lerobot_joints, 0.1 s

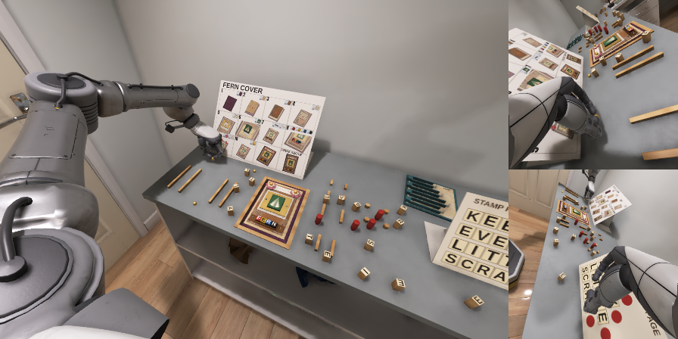R joints 33 103 -32 119 123 -52 -38, 499 -418 153, 0 0 -100, 50 87 0, 9, tips 17 33 122, 18 69 124, 7 47 80, -11 43 71. L joints 75 75 -90 70 144 -62 -83, 645 469 31, 0 -1 -100, -26 97 -1, 0, tips 18 -41 123, 19 -61 124, 7 -48 70, -11 -45 62. Torso joints 655. Base. Head 26 41. Camera 131 36 541, 67 32 -66, 43 -90 0
{"right_j1.pos": 32.5, "right_j2.pos": 102.9, "right_j3.pos": -32.2, "right_j4.pos": 119.3, "right_j5.pos": 123.4, "right_j6.pos": -51.8, "right_j7.pos": -37.9, "right_grip.pos": 9, "right_thumb_x.pos": 16.7, "right_thumb_y.pos": 32.7, "right_thumb_z.pos": 122.5, "right_index_x.pos": 17.9, "right_index_y.pos": 69.5, "right_index_z.pos": 123.8, "right_middle_x.pos": 7.0, "right_middle_y.pos": 46.9, "right_middle_z.pos": 79.8, "right_ring_x.pos": -10.8, "right_ring_y.pos": 43.2, "right_ring_z.pos": 71.0, "left_j1.pos": 74.8, "left_j2.pos": 74.6, "left_j3.pos": -89.7, "left_j4.pos": 70.3, "left_j5.pos": 143.5, "left_j6.pos": -61.5, "left_j7.pos": -82.9, "left_grip.pos": 0, "left_thumb_x.pos": 18.0, "left_thumb_y.pos": -40.7, "left_thumb_z.pos": 122.5, "left_index_x.pos": 19.4, "left_index_y.pos": -61.4, "left_index_z.pos": 124.1, "left_middle_x.pos": 7.2, "left_middle_y.pos": -47.9, "left_middle_z.pos": 70.0, "left_ring_x.pos": -10.7, "left_ring_y.pos": -45.5, "left_ring_z.pos": 61.7, "t1.pos": 654.8, "forward.pos": 0.0, "left.pos": 0.0, "turn_left.pos": 0.0, "pan.pos": 25.6, "tilt.pos": 41.3}

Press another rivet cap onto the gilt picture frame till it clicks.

{"right_j1.pos": 32.5, "right_j2.pos": 103.0, "right_j3.pos": -32.2, "right_j4.pos": 119.3, "right_j5.pos": 123.5, "right_j6.pos": -51.7, "right_j7.pos": -38.0, "right_grip.pos": 9, "right_thumb_x.pos": 17.0, "right_thumb_y.pos": 32.8, "right_thumb_z.pos": 122.5, "right_index_x.pos": 18.3, "right_index_y.pos": 68.8, "right_index_z.pos": 123.6, "right_middle_x.pos": 6.9, "right_middle_y.pos": 47.1, "right_middle_z.pos": 79.9, "right_ring_x.pos": -10.9, "right_ring_y.pos": 43.8, "right_ring_z.pos": 70.2, "left_j1.pos": 76.8, "left_j2.pos": 76.8, "left_j3.pos": -90.4, "left_j4.pos": 76.6, "left_j5.pos": 142.2, "left_j6.pos": -59.1, "left_j7.pos": -78.8, "left_grip.pos": 0, "left_thumb_x.pos": 19.0, "left_thumb_y.pos": -50.7, "left_thumb_z.pos": 118.6, "left_index_x.pos": 20.4, "left_index_y.pos": -51.4, "left_index_z.pos": 119.1, "left_middle_x.pos": 7.2, "left_middle_y.pos": -47.9, "left_middle_z.pos": 69.0, "left_ring_x.pos": -10.6, "left_ring_y.pos": -46.5, "left_ring_z.pos": 60.7, "t1.pos": 654.8, "forward.pos": 0.0, "left.pos": -0.1, "turn_left.pos": 0.0, "pan.pos": 25.5, "tilt.pos": 41.3}
